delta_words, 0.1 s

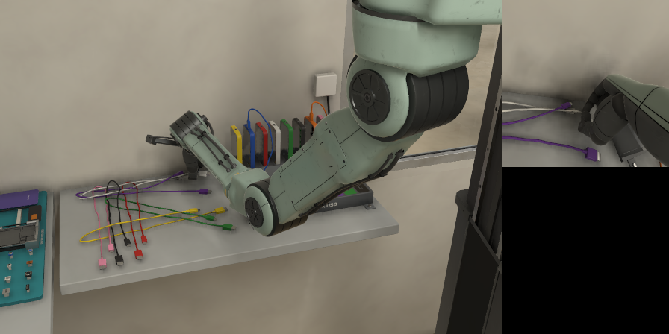R -151 743 1352, -8 98 18, 24 -16 96, 0, tips 23 48 129, 25 63 132, 8 53 76, -13 52 67. Camera 1612, 0 47 88, 100 1 0

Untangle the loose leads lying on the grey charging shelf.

R down 1 near 1 tipaway 0t502514492i504485490m500501500r500500500
